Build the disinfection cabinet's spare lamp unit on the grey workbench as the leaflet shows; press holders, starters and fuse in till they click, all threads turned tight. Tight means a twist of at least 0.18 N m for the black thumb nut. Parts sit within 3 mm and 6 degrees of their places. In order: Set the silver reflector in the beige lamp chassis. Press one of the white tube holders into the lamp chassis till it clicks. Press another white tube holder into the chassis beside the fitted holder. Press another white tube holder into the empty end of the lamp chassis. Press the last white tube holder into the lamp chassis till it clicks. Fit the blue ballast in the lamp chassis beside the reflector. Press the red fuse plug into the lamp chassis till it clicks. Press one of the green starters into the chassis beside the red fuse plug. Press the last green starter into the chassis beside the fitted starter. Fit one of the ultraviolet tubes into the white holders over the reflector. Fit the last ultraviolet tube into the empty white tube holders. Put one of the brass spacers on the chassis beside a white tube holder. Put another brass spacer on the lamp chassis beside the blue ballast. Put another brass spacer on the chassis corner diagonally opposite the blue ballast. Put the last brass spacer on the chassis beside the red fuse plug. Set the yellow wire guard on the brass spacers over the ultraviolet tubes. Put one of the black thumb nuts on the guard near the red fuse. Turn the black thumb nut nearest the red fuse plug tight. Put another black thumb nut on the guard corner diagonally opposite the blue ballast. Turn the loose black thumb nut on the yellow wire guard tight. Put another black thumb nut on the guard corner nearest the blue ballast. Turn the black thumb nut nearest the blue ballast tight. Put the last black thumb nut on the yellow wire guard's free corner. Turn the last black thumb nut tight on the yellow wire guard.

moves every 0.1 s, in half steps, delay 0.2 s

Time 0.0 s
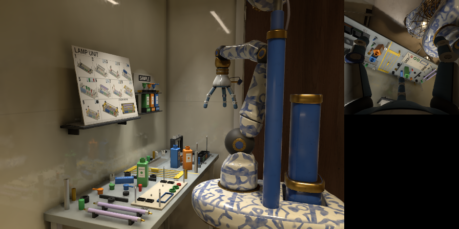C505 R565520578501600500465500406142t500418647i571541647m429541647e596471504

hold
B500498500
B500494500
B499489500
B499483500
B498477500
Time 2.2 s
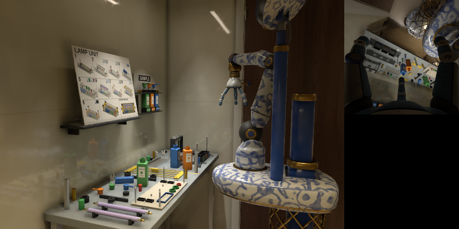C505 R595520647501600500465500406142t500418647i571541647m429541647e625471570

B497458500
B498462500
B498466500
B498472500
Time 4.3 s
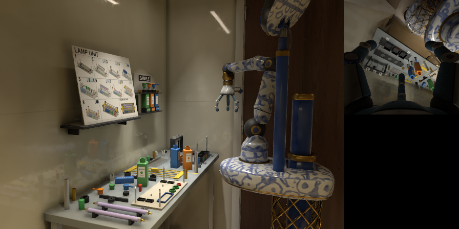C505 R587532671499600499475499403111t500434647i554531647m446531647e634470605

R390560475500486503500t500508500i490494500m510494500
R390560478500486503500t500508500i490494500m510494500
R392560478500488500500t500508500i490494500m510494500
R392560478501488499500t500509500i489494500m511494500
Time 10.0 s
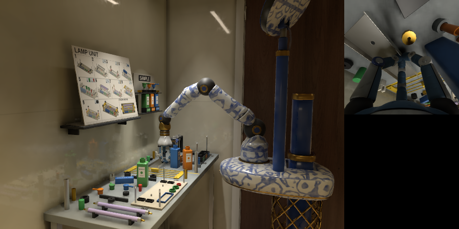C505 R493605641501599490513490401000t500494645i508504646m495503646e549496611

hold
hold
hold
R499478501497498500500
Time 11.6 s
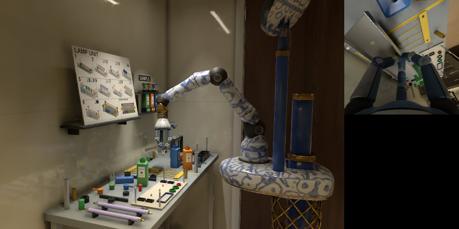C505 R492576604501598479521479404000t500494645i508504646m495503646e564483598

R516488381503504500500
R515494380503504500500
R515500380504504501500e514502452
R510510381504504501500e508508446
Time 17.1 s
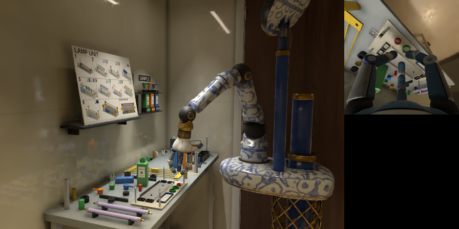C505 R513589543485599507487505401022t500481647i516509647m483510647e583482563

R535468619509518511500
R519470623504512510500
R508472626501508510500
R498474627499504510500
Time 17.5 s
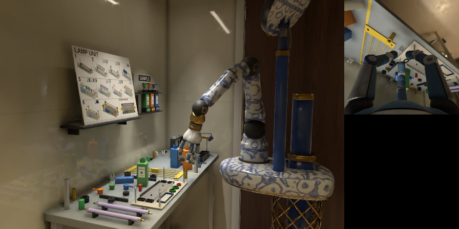C505 R523582567478596515472509405022t500481647i516509647m483510647e597472576

R488474626497500509500
R480476626496496507500
R475476627496496507500
R471478626493496507500
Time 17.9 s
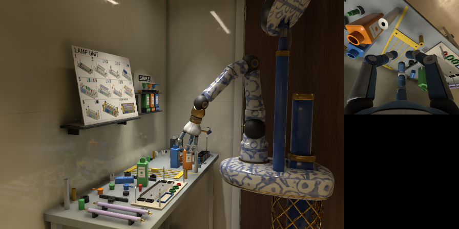C505 R522576593472595513470504405022t500481647i516509647m483510647e602468596

R470480625493494507500
R467482625493494507500
R464480625493494507500
R458482625493494507500
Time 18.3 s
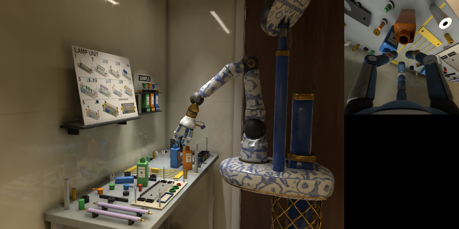C505 R516572619467594506474497404022t500481647i516509647m483510647e604467604

R457486623490494507500
R457488623489496506500
R458488625487498504500e391544536
R458492625486500503500e393554555
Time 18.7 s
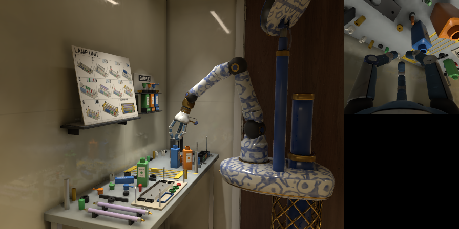C505 R508568644464593497477489403022t500481647i516509647m483510647e588471598

R457498623484504502500e402562574
R457504623483510497500e412572590
R457512623483518492500e419588602
R460528615479534482500
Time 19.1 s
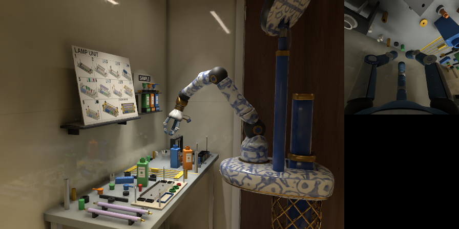C505 R499567670464592488476478405022t500481647i516509647m483510647e565482609

R464548599476552470500
R474562575479564462500
R485572544484570459500
R492572520491568460500
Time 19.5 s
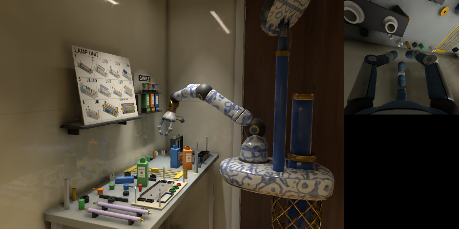C505 R491575692476595481447470420022t500481647i516509647m483510647e549503632

R494566506497560463500
R497560500500546472500
R499554499500530483500
R500538500500514492500
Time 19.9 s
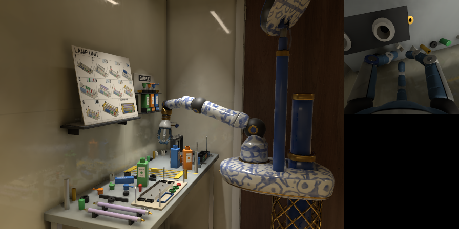C505 R490590696495598482412487455022t500481647i516509647m483510647e544523642

R500518500
hold
R500498497501500501500
R500500500
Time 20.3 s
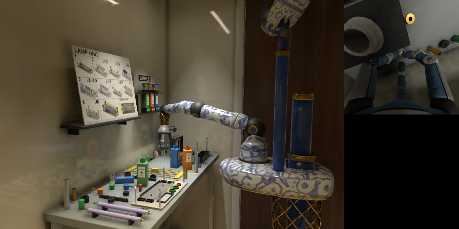C505 R490597696499598482407492464022t500481647i516509647m483510647e542529644

hold
R501508499499502499500t500496500i503502500m497502500
R503522494
R503530494499504499500t500497500
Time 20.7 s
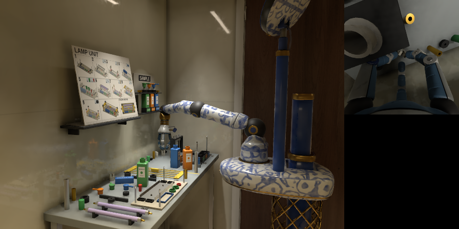C505 R490597696499598483407492464022t500481647i516509647m483510647e542529643

R501530496499502499500e491518494
R500522497
hold
hold
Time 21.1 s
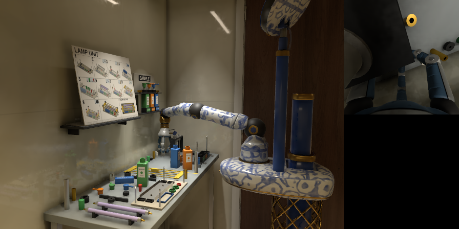C505 R491603694499598481406493466029t500478647i519511647m480511647e541531642

hold
Rt500506500i496497500m505497500
hold
Ri495497500
Rt500506500i495498500m505497500
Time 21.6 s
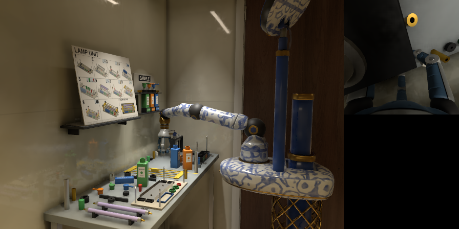C505 R491603694499598482406493465028t500479647i519511647m481511647e541532642

Rt500505500i495498500m505497500
Rt500505500i495497500m505497500
Rt500501499i498499499m502499499
Rt500508495i489494493m511494493
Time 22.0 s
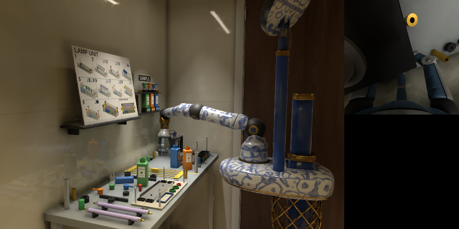C505 R491603694499598482406493465014t500486647i513508647m487508647e541532642

Rt500516491i480489486m521488486
Rt500520488i475486481m526485480
R500498500i476487483m524487483
R500496500t500517490
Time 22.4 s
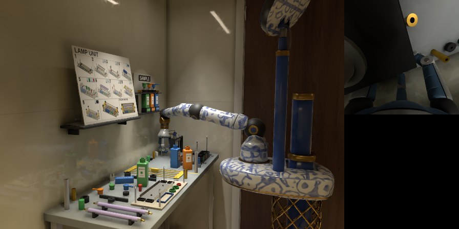C505 R491603694499598482406493465007t500490645i511506645m489506646e541532642

R501488501m524487483
R501478504
R501470507
R501468507
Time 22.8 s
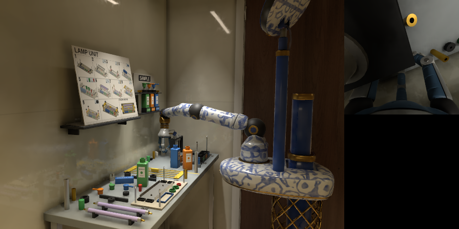C505 R491602694499598482406493465006t500490645i510506645m490505646e541531642

R501476504
R500488503
hold
hold
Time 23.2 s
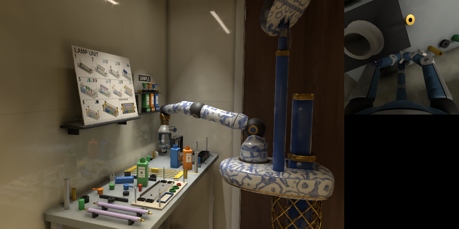C505 R491597696499598482406493465006t500490645i510506645m490505646e542530644

hold
R497480497497496506500
R494460494494492514500
R487448487493482530500
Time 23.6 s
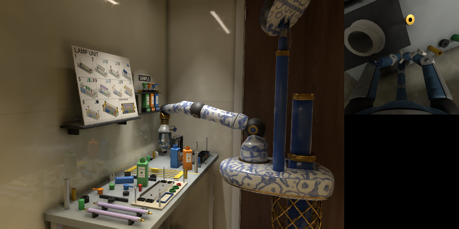C505 R491596696499598482406493465006t500490645i510506645m490505646e542530644

R481448479490474544500
R474446469489468557500m525488482
R471442463492466565500e527426479
R470440451496468572500e532424473
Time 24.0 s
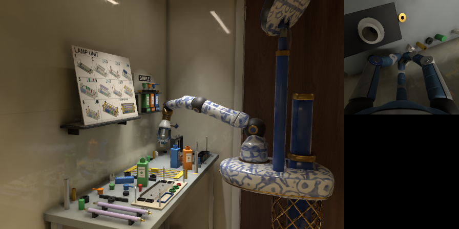C505 R488587693483595475415473455006t500490645i510506645m490505646e545520642

R471442438501472574500e538424470
R480446418501482568500e542420460
R489454400500492557500e543418447
R505472387497506534500e545420432
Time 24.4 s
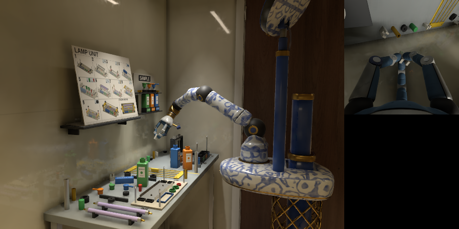C505 R480575683446576464450436441006t500490645i510506645m490506645e552504636

R518488382493516510500
R527502381489524492500
R533510381486530480500
R539516384484534473500
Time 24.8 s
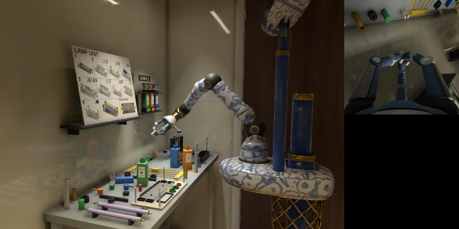C505 R480567660426558465468425443006t500491645i510506645m490506645e561487623

R539520387483536469500
R539522387484538468500
R536524387486540466500
R536526387487540468500
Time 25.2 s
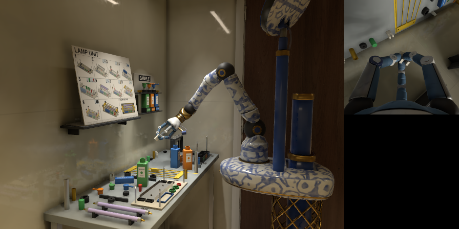C505 R487570636429566477444427462006t500490645i510506645m490506645e576475608

R535528388490538468500
R530528392491536469500
R525528395493534473500e507504433
R520530394493534473500
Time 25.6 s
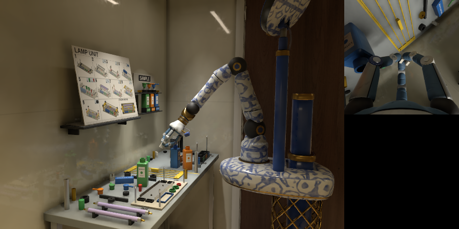C505 R495576612441580489421440488006t500491645i510506645m490506645e589470600

R520530385496532473500
R519532384497528472500i476488484m525488482
R516532381498526473500
R513534384498522473500e496556384
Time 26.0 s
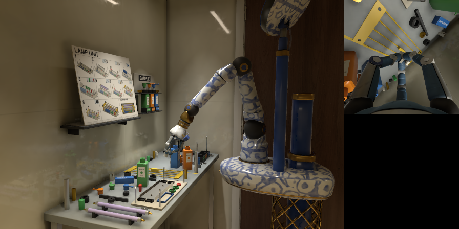C505 R500582590455589498411456510006t500491645i510506645m490506645e589473582

R512534385497518475500e492560400
R508534398497516477500
R505534415498512482500
R504538442498508487500
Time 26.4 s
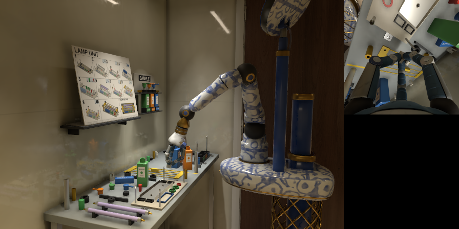C505 R503589566473596504407473525006t500491645i510506645m490506646e588484558

R503538469497504492500
R501526487
R500510497
hold
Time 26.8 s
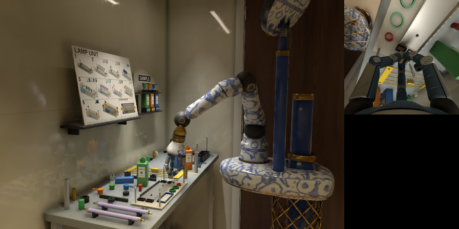C505 R504597553483598505407482532006t500491645i510506645m490506646e584492548

hold
Rt500516491i475489483
hold
hold
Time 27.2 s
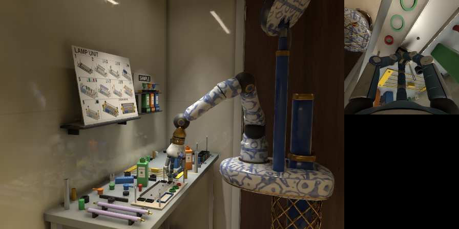C505 R504598553483599504407483532006t500491645i510506645m490506646e584493548

R499502501499502499500
R499506501
R499508501
R500508500
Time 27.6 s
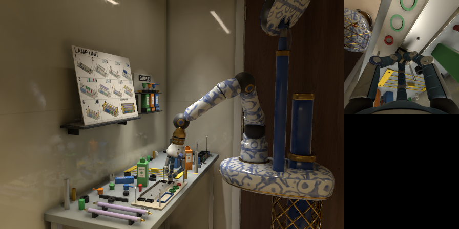C505 R504599553484599504407484533006t500491645i510506645m490506646e583493548

R501510499m526488481
hold
R500508500
hold
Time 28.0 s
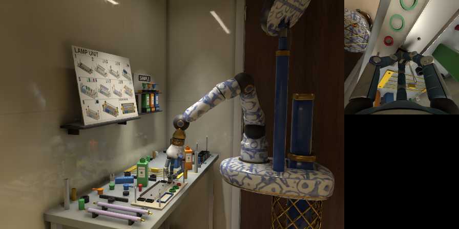C505 R504600553484599504407483533006t500491645i510506645m490506645e583494548

hold
R500512500
R500516500
R499520501
R496522501t500517490m526490482
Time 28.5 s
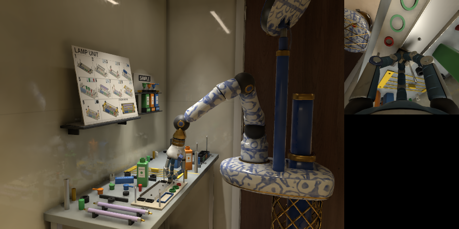C505 R504600553483599504407483533006t500490645i510506645m490506645e583494548

R496522501t500519488i477488483m523488483
R493522501
hold
hold
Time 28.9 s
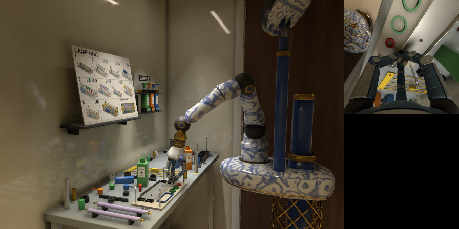C505 R505602553483598504407483533006t500488646i511503644m490503644e582494548

R496512501
R499504501
R499500501
R499496501
R499496501
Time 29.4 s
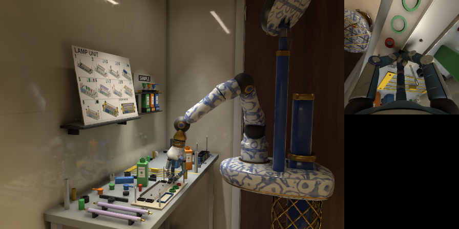C505 R505602553484599504407483533006t500488646i511503644m490503644e582494548

hold
hold
R500498500
R500496500
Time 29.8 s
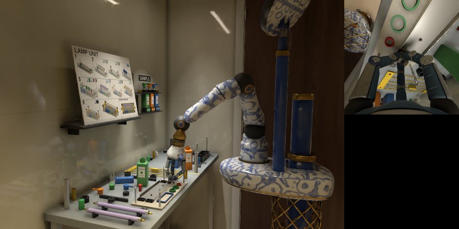C505 R505601553484599504407484533006t500489646i511503644m490504644e582494548

hold
Rt500519489m524488483
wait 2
R501504501t500520488i475488482m525487481
R500510500
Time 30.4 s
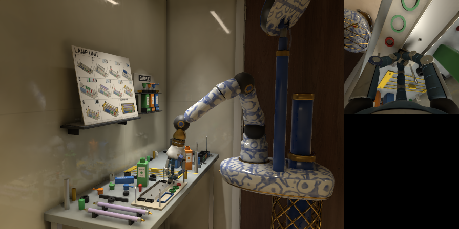C505 R505600553484599504407484533006t500489646i510503644m490504644e583493548

R500512500m526487481
R499516501
R497520500
R496522501t500521487i475489483m525489483
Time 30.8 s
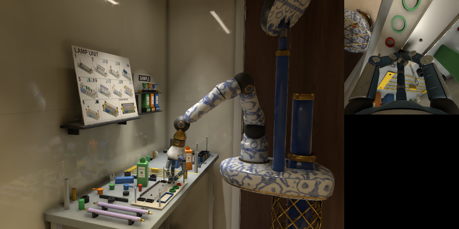C505 R505601553484599504407483533006t500489646i511503644m490503644e582494548

R496524501
R496526501
hold
hold
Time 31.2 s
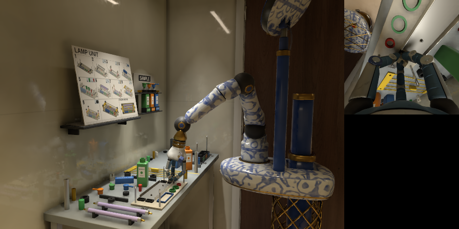C505 R505602553483598504407483533006t500489646i511503643m490502644e582494548

R499516501
R499508501
R499500501e501502496
R499496501e503502497
R499496501
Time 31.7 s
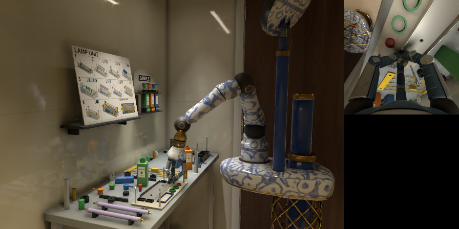C505 R505602553483599504407483533006t500489646i511503644m490503644e582494548

hold
hold
Ri475488482m525487481
hold
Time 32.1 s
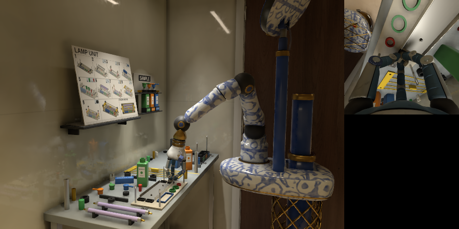C505 R505601553484599504407484533006t500489646i511504644m490504644e583494548

R500494500t500520488i475488483m524488482
R500490500499500499500
R496486501494498489500
R492486503491496477500
R489488503490496473500
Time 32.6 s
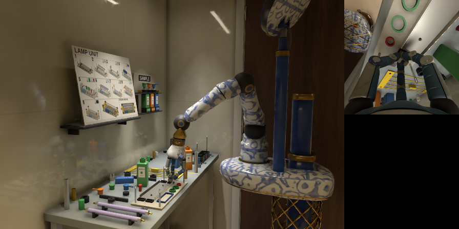C505 R505600553485599503407485533006t500489646i511504644m490504644e583493548

R492494503488498475500t500519488i476488483m524488483
R494496503491498483500
hold
R500500500
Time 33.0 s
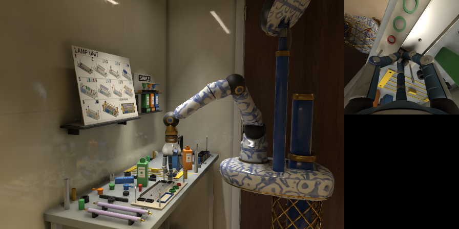C505 R504598553503600496405504531006t500489646i511504644m490504644e574495552

hold
hold
R500502500499502496500
R500504500499502490500
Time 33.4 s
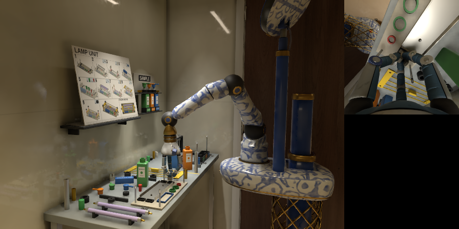C505 R503598553504600495405506531006t500489646i511504644m490504644e572495553

R500504500497504486500
R500504500496504487500
R501506501
R500508500
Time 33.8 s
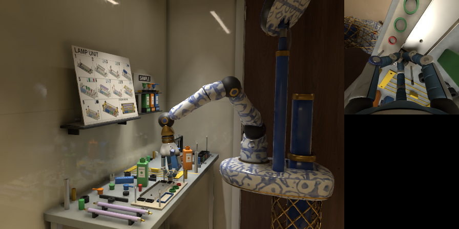C505 R504599553511599493406513533006t500489646i511503644m490504644e569497554

R500508500t500518489m523487483
R500510500
hold
hold
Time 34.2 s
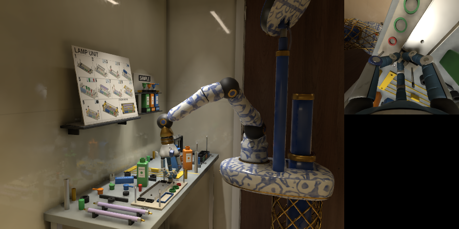C505 R504600553513599492407515533006t500489646i510503644m490503644e567499554

hold
R500510500
R501514499
R501518499
R501520499
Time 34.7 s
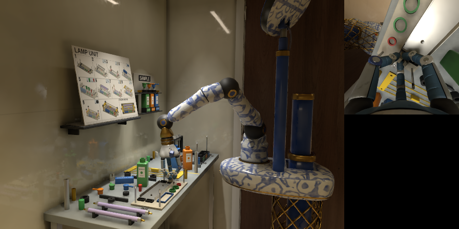C505 R504601553513599492407515533006t500488646i510503644m489503644e567499554

R500518500
R501518499e496512490
Rt500520488i477490484m524490484
hold
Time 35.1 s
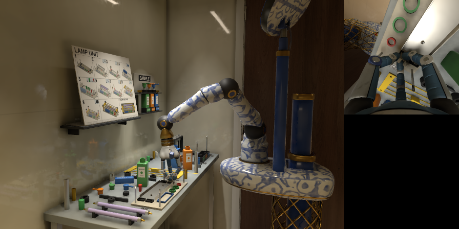C505 R504602553512599492407514533006t500488646i510503644m489502644e566499554

hold
R501512499
R500506500
R500500500
R501496501
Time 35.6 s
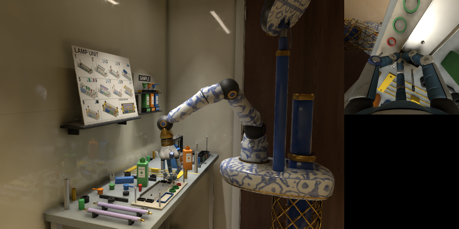C505 R504602553513599492407515533006t500489646i510503644m489502644e567500553

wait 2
R500500500t500514492i482491489m519491488
Rt500505498i494497497m507497497
R500498500t500499500i501500500m499500500
R500494500t500499500i501501500m499500500
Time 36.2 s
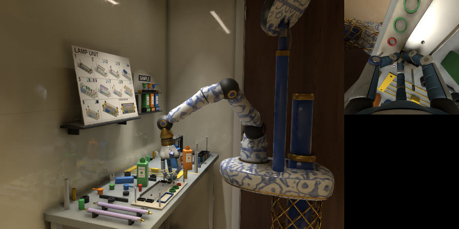C505 R504602553513599492407515533006t500489646i510504644m489503645e567500553

R500484500t500499500i501501500m498501500
R500474503t500498499i501501499
R500460511501508499500t500494500i505503500m496503500
R499450527504518499500t500492500i507505501m494505501
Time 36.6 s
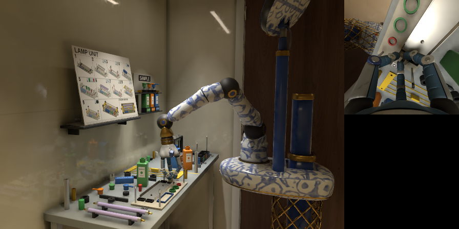C505 R504600553513599492407515533011t500486646i512505645m487504645e567499553

R499448552508536500500i506505502m494505501
R499448578513554498500m496504501e516480510
R499448595516568498500e511486508
R497450606517574500500t500499500m499502500e504490510
